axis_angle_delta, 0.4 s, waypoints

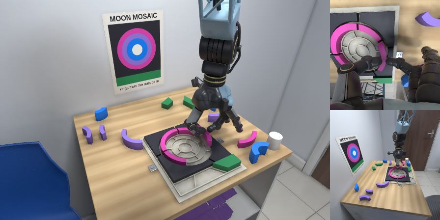R 606 -71 53, 1 0 -100, 9 -100 0, 7, tips 0 -19 158, 30 103 172, 0 11 160, -30 108 170. Base. Camera 161 209 470, 80 -25 -55, -30 -95 -1

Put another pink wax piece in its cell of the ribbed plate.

position: 0.0 -0.1 -1.6; rotation: 1.00 0.05 -0.03 0.5; gripper: 0.0; thumb: 0.0 0.2 -0.1; index: 0.0 0.0 0.0; middle: 0.0 -0.5 -0.3; ring: 0.0 0.0 0.0
